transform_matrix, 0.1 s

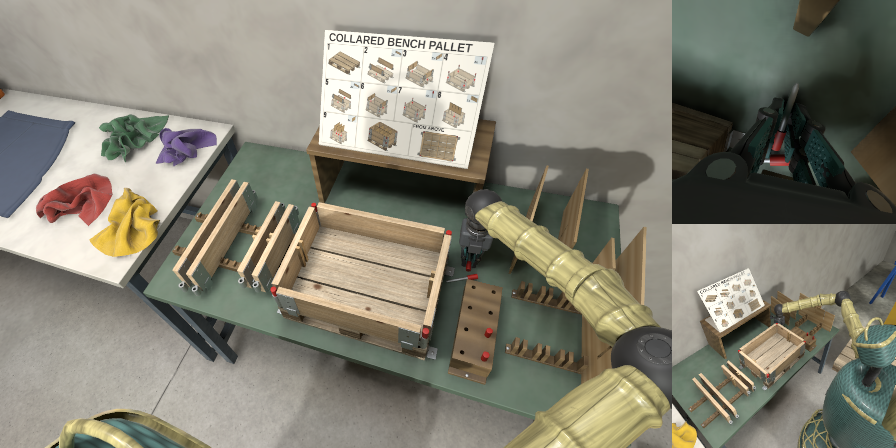R 820 -365 18, 0 0 -100, -4 -100 0, 14. Base. Camera 139 -233 1062, 57 22 -79, 22 -97 -11
matrix: 0.999 -0.040 0.000 0.820 -0.040 -0.999 -0.002 -0.365 0.000 0.002 -1.000 0.018; gripper: 0.014
base: 0.000 0.000 0.000

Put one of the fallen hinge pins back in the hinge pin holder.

matrix: 0.999 -0.040 0.000 0.820 -0.040 -0.999 -0.002 -0.364 0.000 0.002 -1.000 0.027; gripper: 0.010
